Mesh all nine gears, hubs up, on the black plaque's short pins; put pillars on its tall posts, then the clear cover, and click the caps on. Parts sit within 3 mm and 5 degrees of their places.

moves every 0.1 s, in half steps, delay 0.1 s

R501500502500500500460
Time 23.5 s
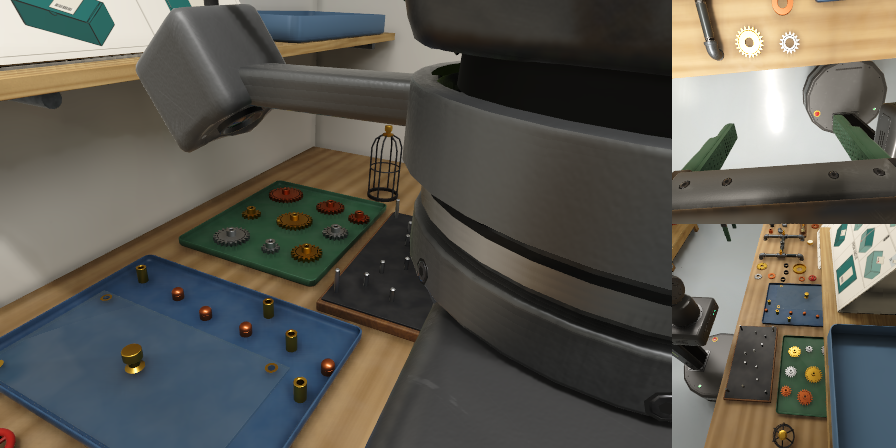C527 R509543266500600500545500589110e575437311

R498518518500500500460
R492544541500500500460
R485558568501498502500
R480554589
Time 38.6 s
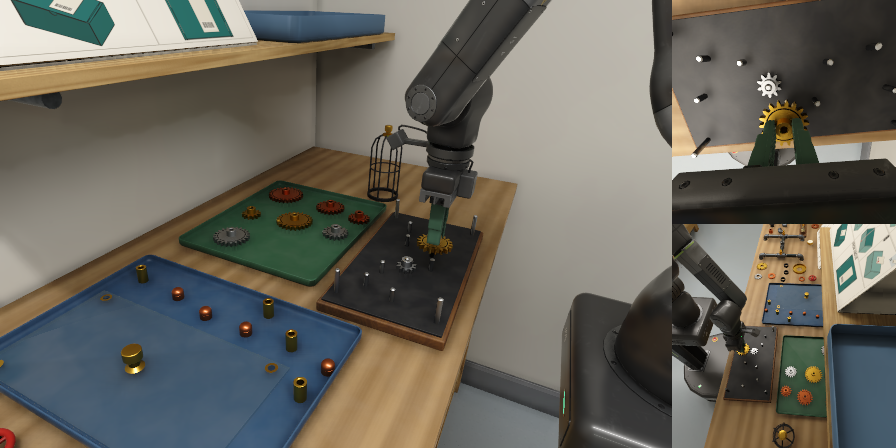C527 R545586408500600500545500589018e561445370

R502536499
R502530499
R501524497
R500522500
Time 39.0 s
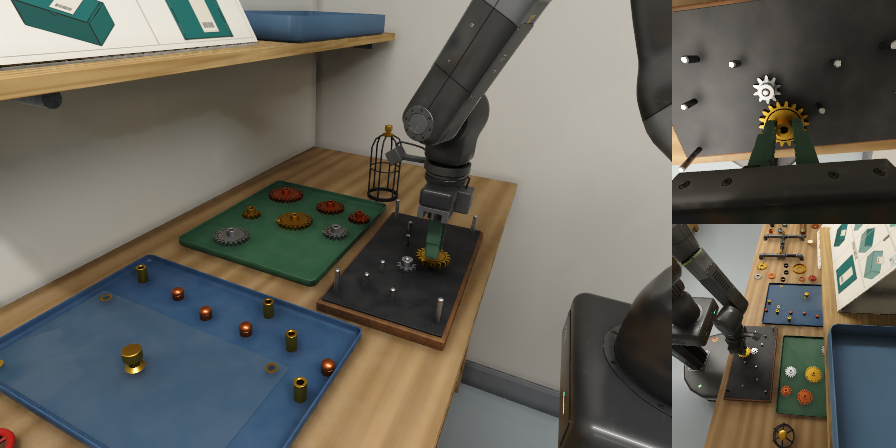C527 R545594408500600500546500589018e555450376

R502518499
R502514499
R502510499
hold
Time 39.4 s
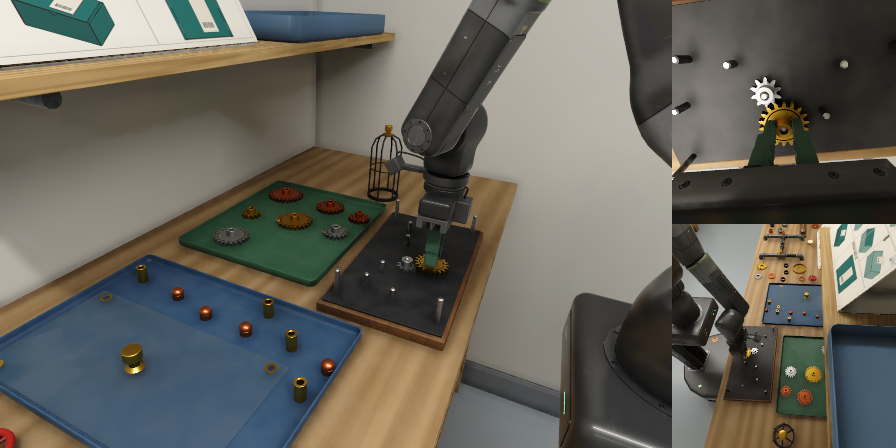C527 R545597408500600500546501589018e553451378

hold
R502500499
R502494499
R502486499
R502482499
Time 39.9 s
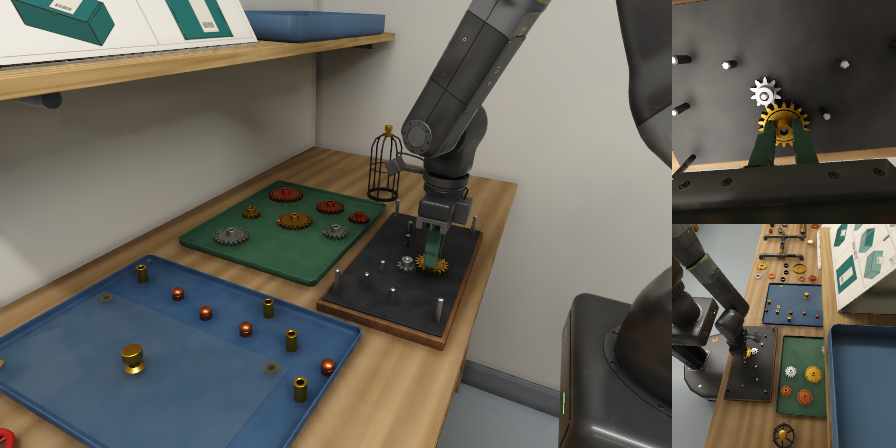C527 R545597408500600500546500589018e553451377

hold
hold
hold
R500504500499512496500
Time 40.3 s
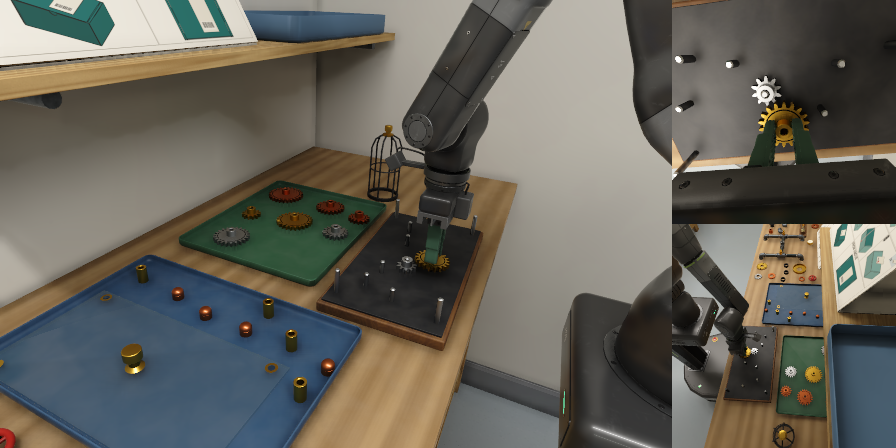C527 R545595408500600500545500589018e554450376

R500512500498522494500
R500516500499516496500
R500514500
R500508500
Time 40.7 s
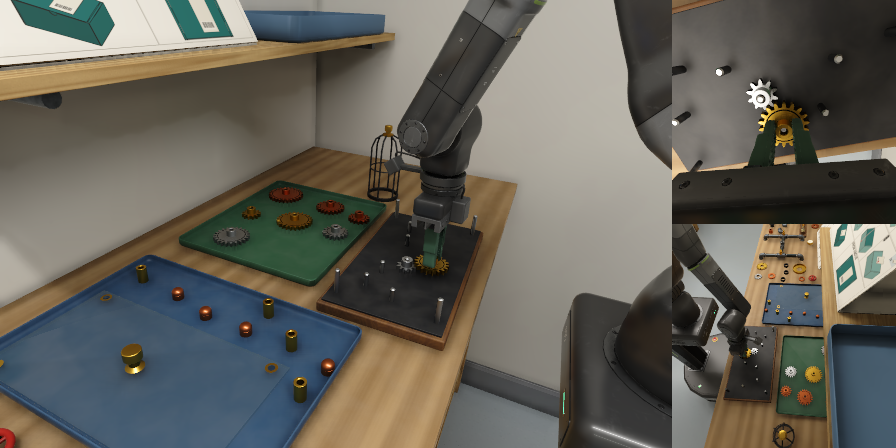C527 R545598408503600498555500584018e551452379

hold
hold
hold
R502498499500500500512
hold
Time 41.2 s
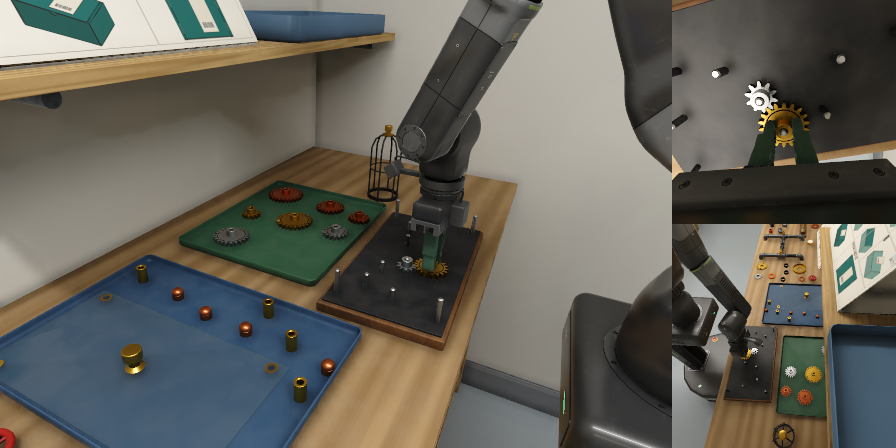C527 R545599408503600498555500584018e551453379

hold
hold
R501486497
R501464497
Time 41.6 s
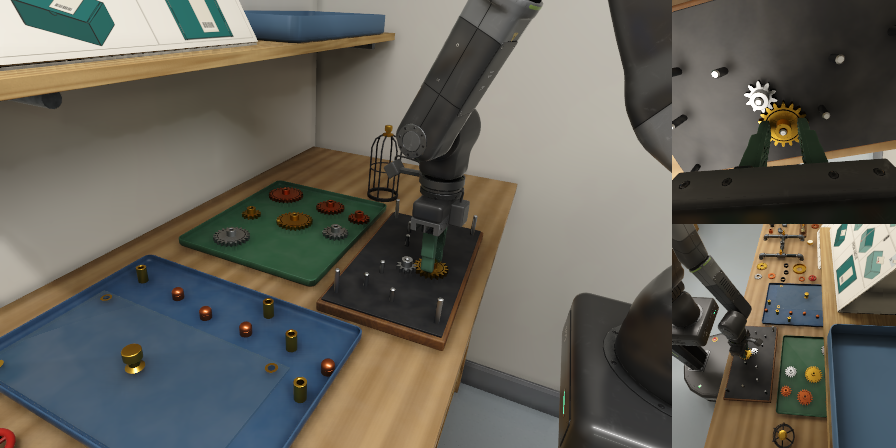C527 R545598408503600498555500584030e551453379

R495452510
R483456534
R471466558503502501500
R464476575
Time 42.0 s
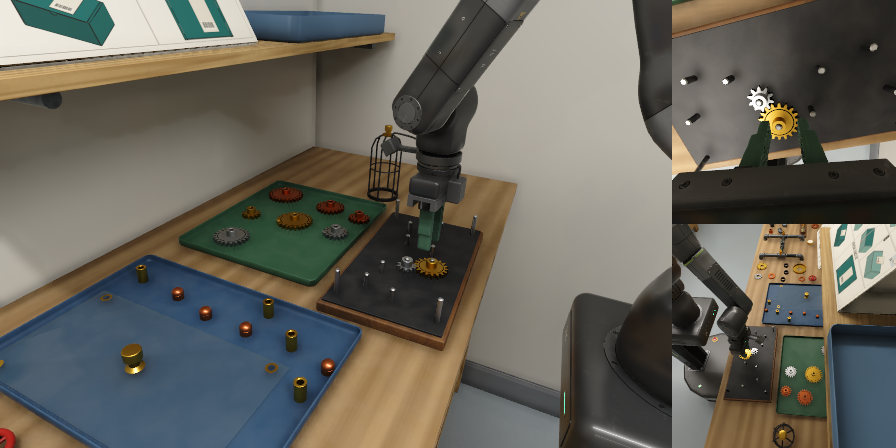C527 R542589413502600498555500584030e557448375

R460482586
R457488591
R456492592501500502500
R456496592501502504500
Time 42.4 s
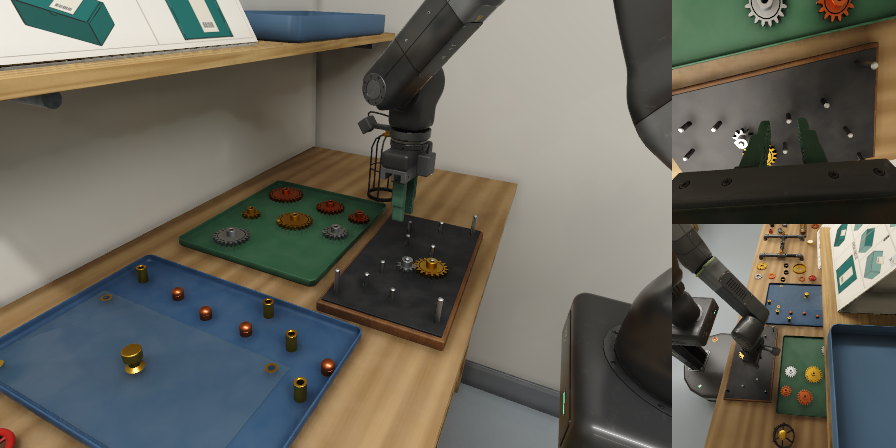C527 R531586435502600499555500583030e554454384

R454500592
R454506592
R458514587503500501500
R466522573
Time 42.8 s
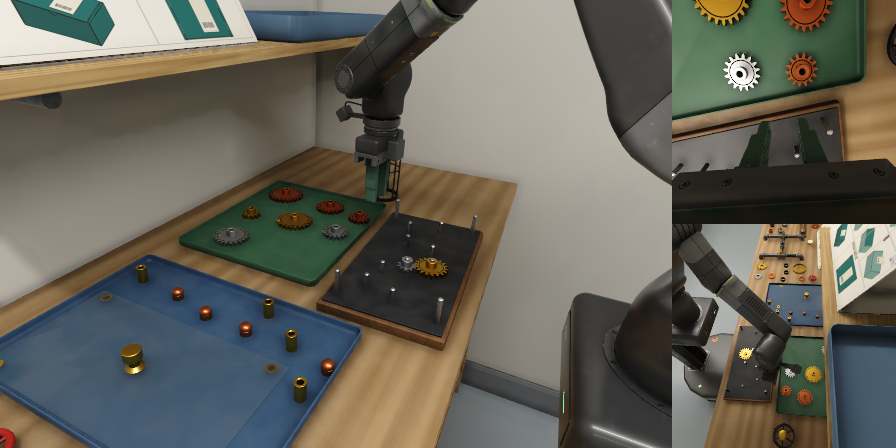C527 R523587453501600499556500583030e551461392

R473528553
R483534534501502502500
R493530515
R499514503
